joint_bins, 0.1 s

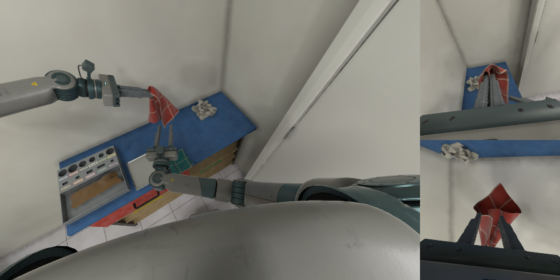R joints 19 -5 -70 83 -76 -79 86, 592 111 1018, 99 -15 3, 15 99 0, 46. L joints 90 54 -106 103 -36 26 -66, 651 129 1185, 25 -85 -47, -96 -29 1, 3. Torso joints 897. Base. Head -12 58. Camera 122 -12 1608, 51 -11 -85, -21 -98 0

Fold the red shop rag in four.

128 128 128 127 128 127 128 85 128 128 128 128 128 128 128 2 128 128 128 128 128 128
